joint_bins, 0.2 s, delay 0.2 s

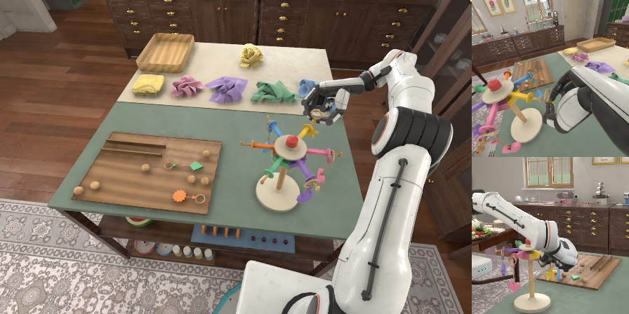R joints 11 58 48 0 130 -111, 652 59 1026, -63 28 -73, 40 92 1, 0, tips 25 53 154, 26 81 156, 9 64 89, -14 61 79, -31 59 72. Torso joints 523. Base. Camera 16 175 1588, 60 15 -79, 25 -97 0

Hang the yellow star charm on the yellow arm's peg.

130 120 151 140 117 121 0 128 128 128 128 128 128 128 128 128 128 128 128 128 128 128 128 128 128 128
